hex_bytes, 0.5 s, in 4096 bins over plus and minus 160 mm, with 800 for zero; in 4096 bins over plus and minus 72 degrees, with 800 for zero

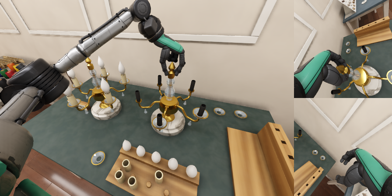R 487 54 221, 1 100 1, 19 -1 98, 41, tips 15 19 124, 23 75 125, 6 75 125, -10 40 66, -22 39 60. L 81 219 412, 0 100 -1, -99 -1 -11, 20, tips 15 -30 124, 24 -65 126, 6 -64 125, -9 -40 62, -21 -40 56. Base. Head 23 32. Camera 520, -4 64 77, 100 6 0

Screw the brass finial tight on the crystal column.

8008008008008008009128008008008008008008008008008008008008008008007F27F07F78047FCD4EF3D8008008008008008008008008007F97FA7D77FA7FD7E3800800800800800
